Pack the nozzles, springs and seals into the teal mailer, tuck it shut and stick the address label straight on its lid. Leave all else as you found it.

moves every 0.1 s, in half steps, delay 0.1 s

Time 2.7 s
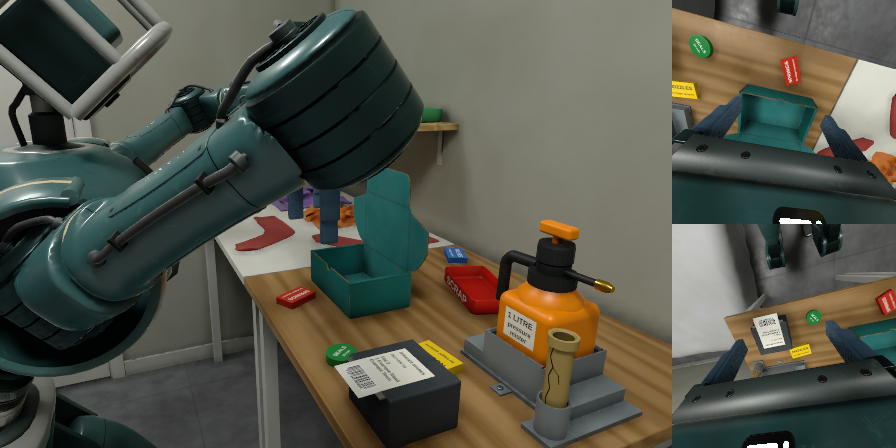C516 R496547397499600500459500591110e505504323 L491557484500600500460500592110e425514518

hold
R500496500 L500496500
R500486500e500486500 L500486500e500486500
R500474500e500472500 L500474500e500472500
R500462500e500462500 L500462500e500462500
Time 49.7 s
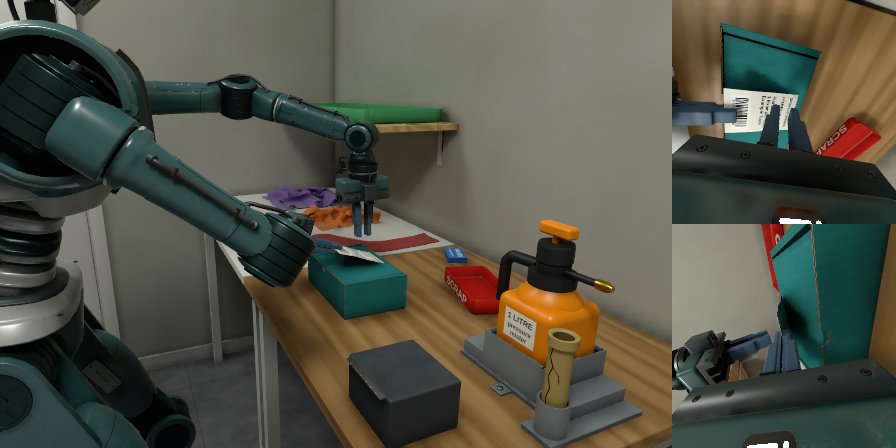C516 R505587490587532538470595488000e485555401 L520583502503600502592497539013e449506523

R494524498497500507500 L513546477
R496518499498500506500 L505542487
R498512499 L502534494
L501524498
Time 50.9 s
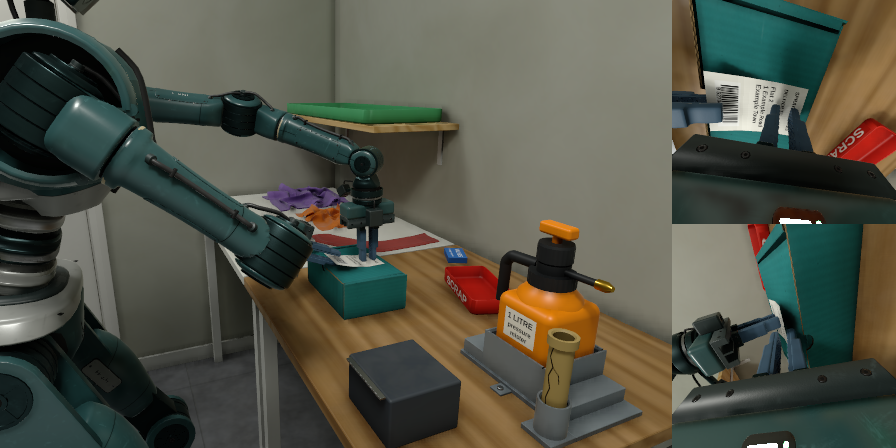C516 R503590489585537537466593487014e484555400 L522594498503600502592496538014e452515515

R454482480 L499496502
R450480475500500500520 L497486501500500500507
R445472465e502502490 L483478493
R445464454500500500532 L465476486500500500505
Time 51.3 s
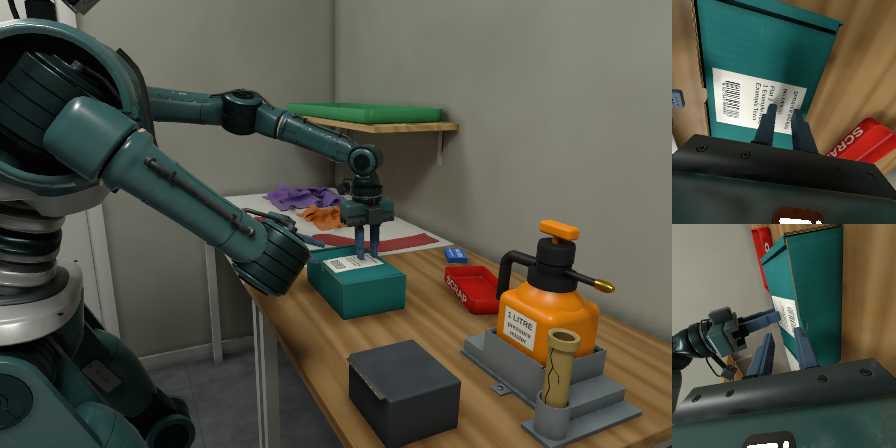C516 R493586484585537537465593487033e483557399 L522592498503600502592496538022e452514516

R455458445 L452488481
R465458443500500500524 L448498479e484474535
R475464449 L459512484
R483474461 L478518491499498502500
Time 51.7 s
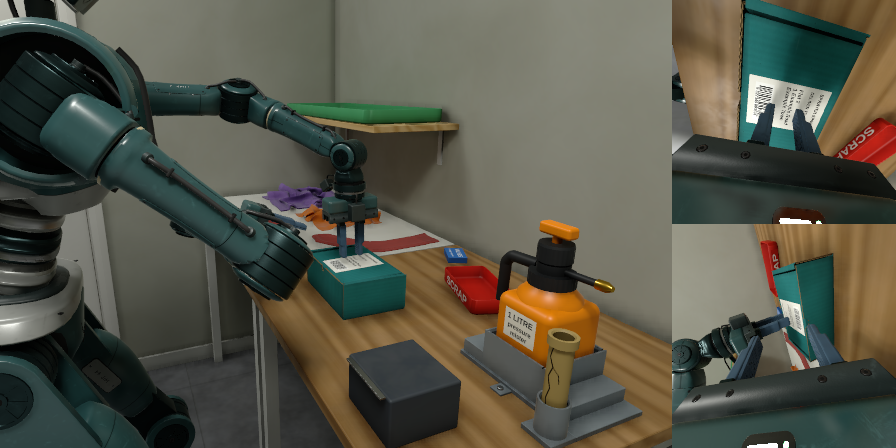C516 R484576473585537538465593487068e485556394 L512590493504600502593496538027e448509524

R493488480 L491526496499498504500
L499524497
R500500500 L502516501501502496500
L500508500504502491503
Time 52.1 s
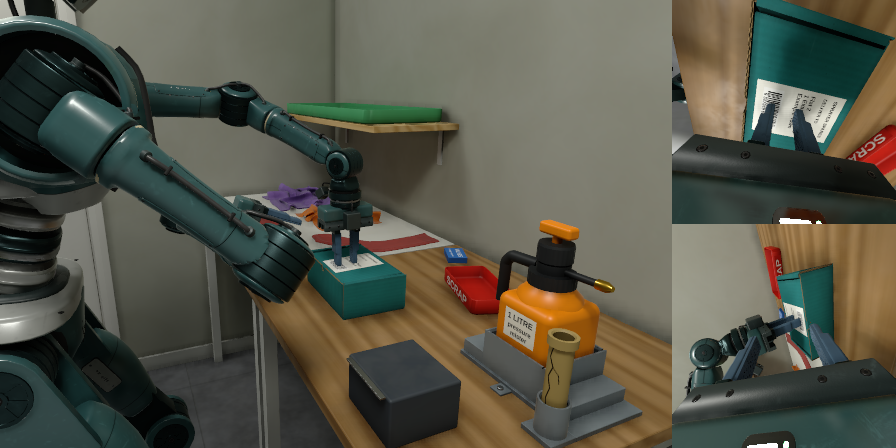C516 R483574469585537538465593487070e485556391 L510594493503600502592497539026e448510525

hold
L500508500501500498500
L498508499
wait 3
L497480501499500502503
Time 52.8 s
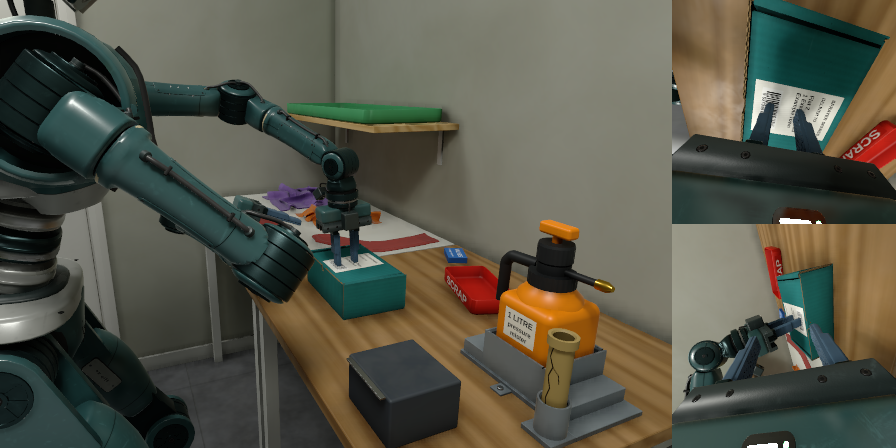C516 R482574469585537538465593487070e485556391 L510594493507600503592493538029e447509526

L493452506498500506518
L482428523e482452529
L466424542499500504525e466444547
L456430556
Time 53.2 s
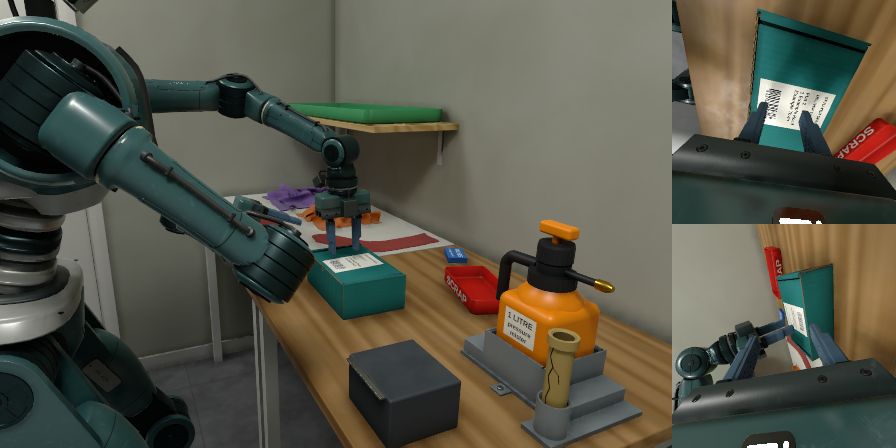C516 R483574469585537538465593487070e485556391 L509586495504600502592495538047e445504529

L453436559499500502520
L458450550500500500500
L471464536
L484482519
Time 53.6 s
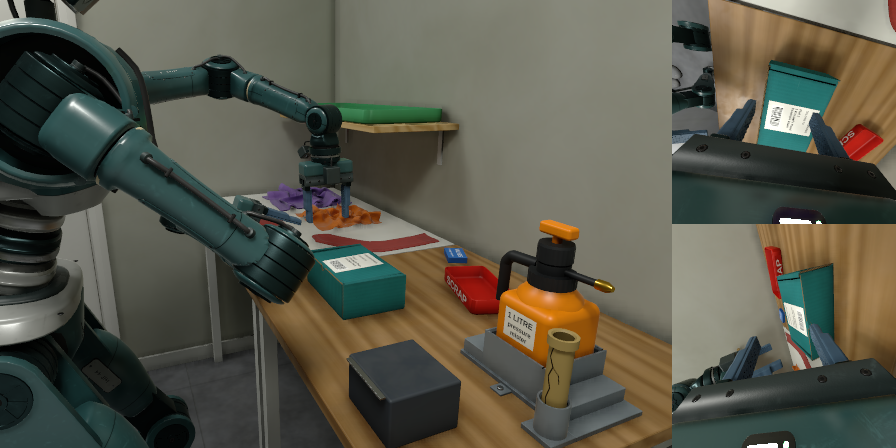C516 R482574469585537538465593487070e485556391 L499572506504600502592496538075e435495541

hold
hold
L502500501
hold
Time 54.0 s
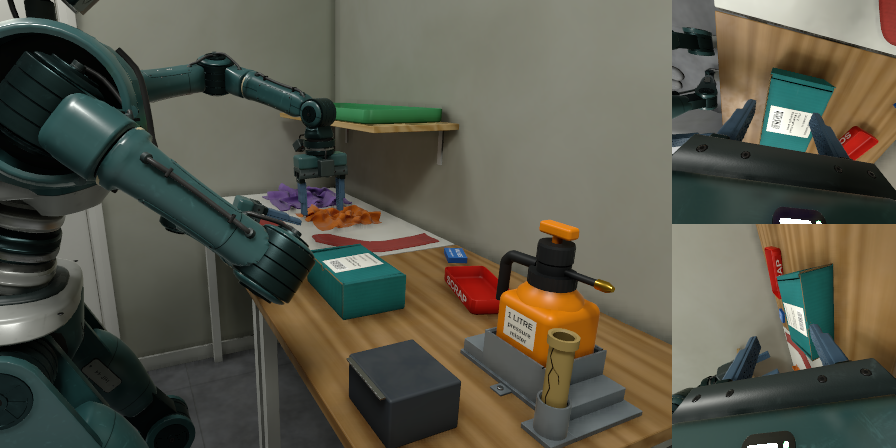C516 R483574469585537538465593487070e485556391 L497570509504600502592496538075e432494543

hold
hold
hold
hold
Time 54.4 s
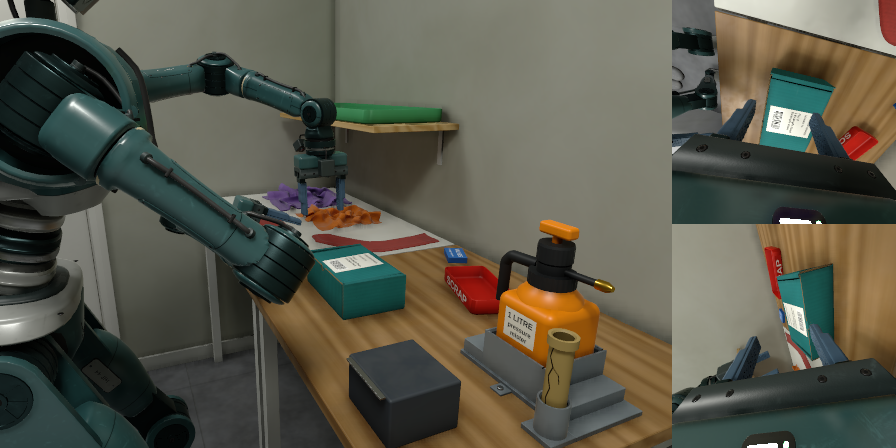C516 R482574469585537538465593487070e485556391 L497570509504600502592496538075e432494543

hold
hold
hold
hold
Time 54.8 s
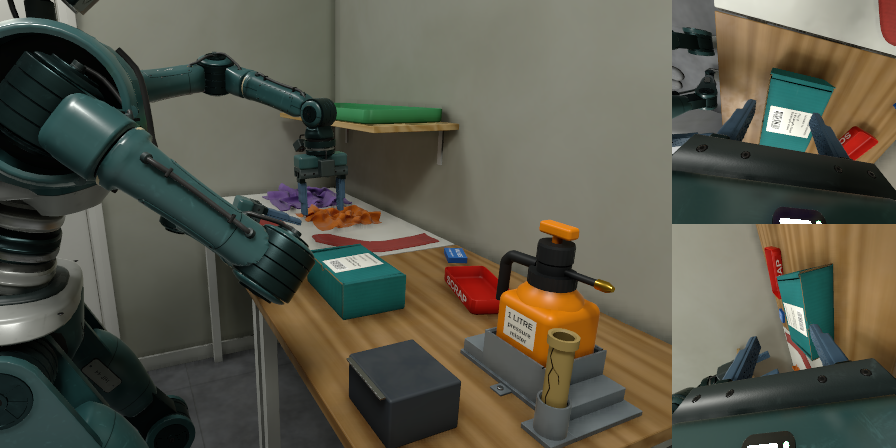C516 R482574469585537538465593487070e485556391 L497570509504600502592496538075e432494543

done
